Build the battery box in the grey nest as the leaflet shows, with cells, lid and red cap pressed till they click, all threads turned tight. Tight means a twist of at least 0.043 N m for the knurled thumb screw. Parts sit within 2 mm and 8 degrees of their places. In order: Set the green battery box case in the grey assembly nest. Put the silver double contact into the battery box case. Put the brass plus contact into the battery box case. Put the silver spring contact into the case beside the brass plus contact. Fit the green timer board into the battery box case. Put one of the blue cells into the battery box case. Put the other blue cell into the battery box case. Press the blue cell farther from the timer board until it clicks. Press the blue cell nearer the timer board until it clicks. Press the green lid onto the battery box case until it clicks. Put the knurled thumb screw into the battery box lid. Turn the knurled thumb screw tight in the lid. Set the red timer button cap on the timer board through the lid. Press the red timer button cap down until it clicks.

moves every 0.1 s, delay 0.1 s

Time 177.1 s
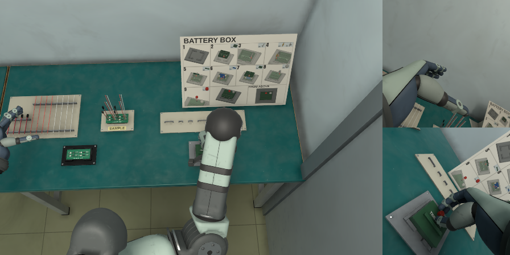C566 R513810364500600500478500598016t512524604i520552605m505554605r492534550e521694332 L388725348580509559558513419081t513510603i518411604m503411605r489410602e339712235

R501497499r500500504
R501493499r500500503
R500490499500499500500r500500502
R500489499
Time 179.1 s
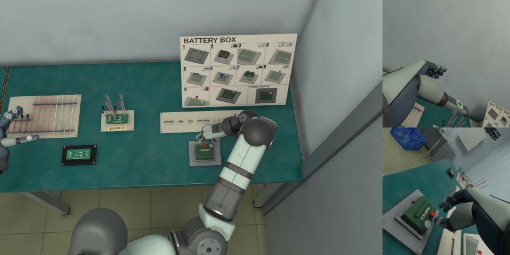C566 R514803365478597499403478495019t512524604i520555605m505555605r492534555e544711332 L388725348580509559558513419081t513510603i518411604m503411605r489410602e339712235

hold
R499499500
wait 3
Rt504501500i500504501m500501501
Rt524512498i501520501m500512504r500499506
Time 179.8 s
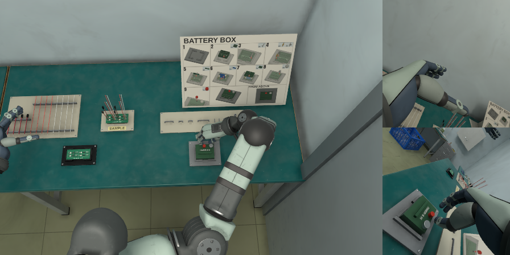C566 R514803366478597499403478495020t514524604i520557606m505556605r492534555e544711332 L388725348580509559558513419081t513510603i518411604m503411605r489410602e339712235

Rt540528487i502541494m500532504r498507528
Rt540542474i502551484m499556492r496541545
Rt519549464i501546477m498561477r492578528
Rt499541467i500526483m498543477r492578503
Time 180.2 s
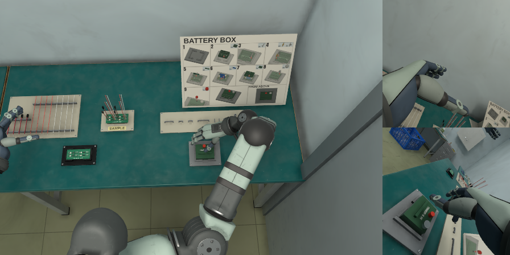C566 R514803366478597499403478495033t559569577i523612590m504617597r486585602e544711332 L388725348580509559558513419081t513510603i518411604m503411605r489410602e339712235

Rt489526479r499550485
Rt494509492i499499501m500505496
Rt496496504i494481515m499482513r502497502
Rt494483510i491453523m499441517r502462514
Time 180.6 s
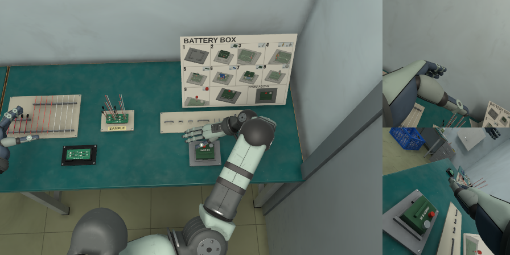C566 R514803366478597499403478495022t550584564i521613589m504625590r486615588e544711332 L388725348580509559558513419081t513510603i518411604m503411605r489410602e339712235

Rt486471511i494434517m501415491r505427498
Rt476463503i498441506m502429465r506427467
Rt476467495i500464498m503464462r504454459
Rt483479495i500484497m502491479
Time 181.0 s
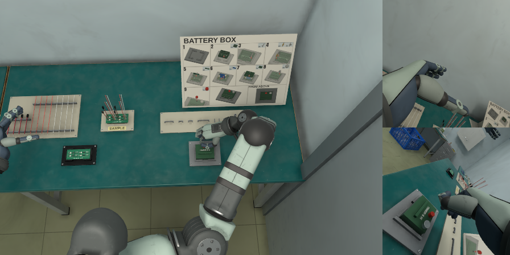C566 R514803366478597499403478495000t528549572i514546606m505538572r491535569e544711332 L388725348580509559558513419081t513510603i518411604m503411605r489410602e339712235

Rt490488496i500495499m500498493
Rt495496499i500498500m500499495r500499495
R500502498t498498499i500498499m500500496r500500495
R500507498t499499499
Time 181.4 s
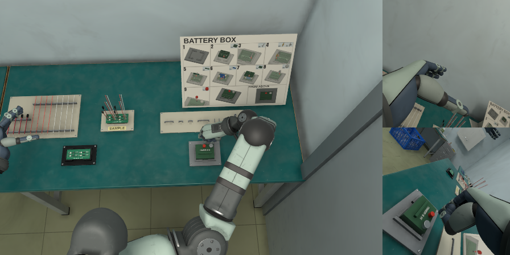C566 R514804365478597499403478495000t519538569i514541605m505536563r492533557e544711332 L388725348580509559558513419081t513510603i518411604m503411605r489410602e339712235

R500510498t499499499i500499500
R501510498
R501508498501500501500
R501507499
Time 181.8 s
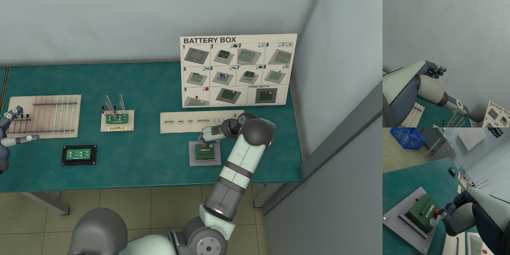C566 R514808365476597500403476495000t518537568i514540604m505537562r492533555e544714333 L388725348580509559558513419081t513510603i518411604m503411605r489410602e339712235

R502508499
R503512499
R504514500499501499500
R504515500
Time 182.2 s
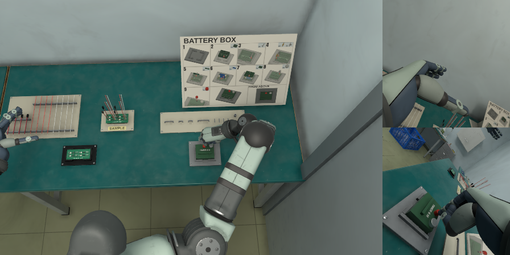C566 R514808365475597500403475495000t518537568i515539604m505537562r492533555e545716333 L388724347580509559558513419081t513510603i518411604m503411605r489410602e339712235

R504516499i500502501
hold
hold
R505516499
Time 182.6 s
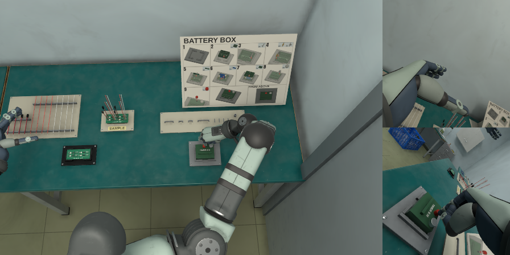C566 R514808365475597500403475495000t518537568i515539604m505537562r492533555e545717333 L388725347580509559558513419081t513510603i518411604m503411605r489410602e339712235

Ri499503501
R504515499i499503501
R504512499
R503506498i499504501
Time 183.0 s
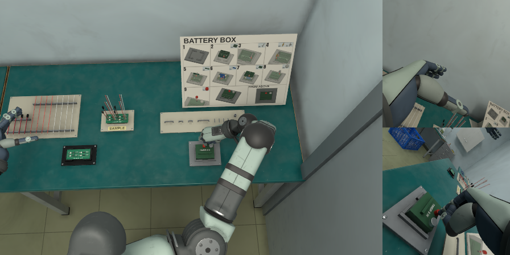C566 R514808365476597500403476495000t518537568i514540605m505537562r492533555e545717333 L388725347580509559558513419081t513510603i518411604m503411605r489410602e339712235

R502498498
R501486498
R503472496
R506464495i500501500
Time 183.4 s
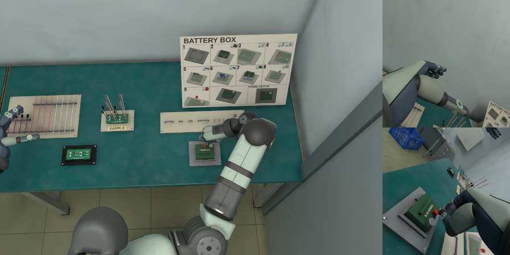C566 R516801365477597499403477496000t518537568i514540605m505537562r492533555e544710332 L389725348580509559558513419081t513510603i518411604m503411605r489410602e339712235

R509462494
R509468495
R507479497i500501501
R504489499
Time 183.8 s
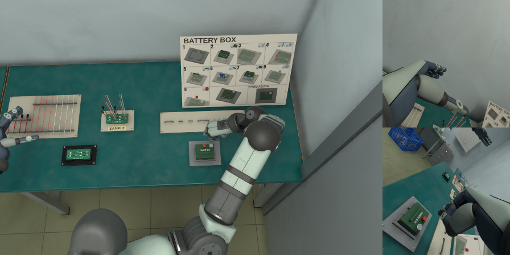C566 R519789363477597500403477496000t518537568i515539604m505537562r492533555e545701327 L388724347580509559558513419081t513510603i518411604m503411605r489410602e339712235

R501495499
hold
hold
hold
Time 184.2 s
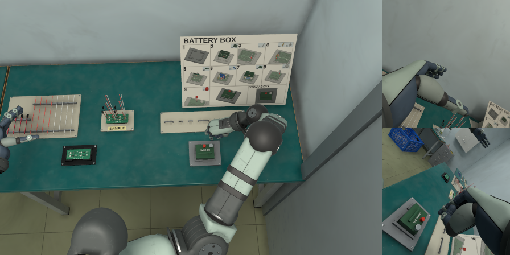C566 R519788363477597499403477496000t518537568i515540605m505537562r492533555e545700326 L388725348580509559558513419081t513510603i518411604m503411605r489410602e339712235

hold
hold
hold
hold
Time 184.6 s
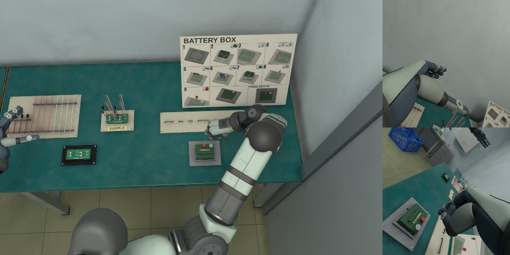C566 R519788363477597499403477496000t518537568i515540605m505537562r492533555e545700326 L388725348580509559558513419081t513510603i518411604m503411605r489410602e339712235

hold
hold
hold
hold
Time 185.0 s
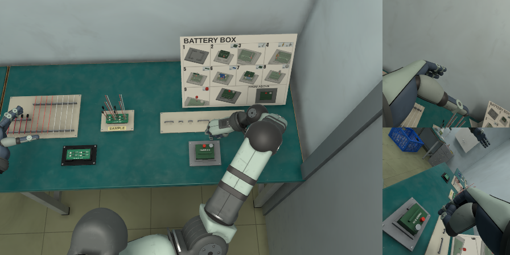C566 R519788363477597499403477496000t518537568i515540605m505537562r492533555e545700326 L388725348580509559558513419081t513510603i518411604m503411605r489410602e339712235

done
